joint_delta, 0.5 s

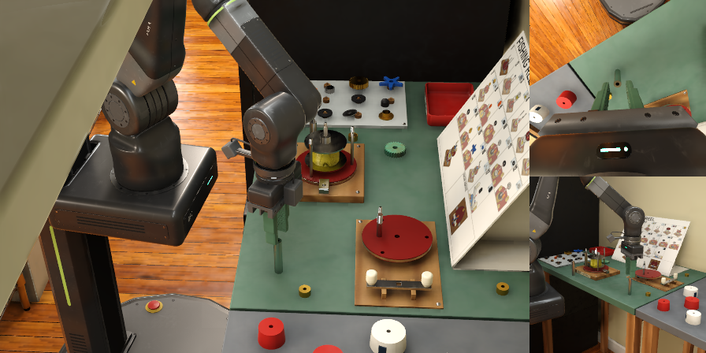R joints 26 29 100 0 51 -13, 403 -239 85, -1 0 -100, 22 98 0, 29. Torso joints 464. Base. Camera 729 -1367 1041, -24 78 -58, 96 26 -4

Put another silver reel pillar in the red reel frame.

R500524512500464500500 B500500500
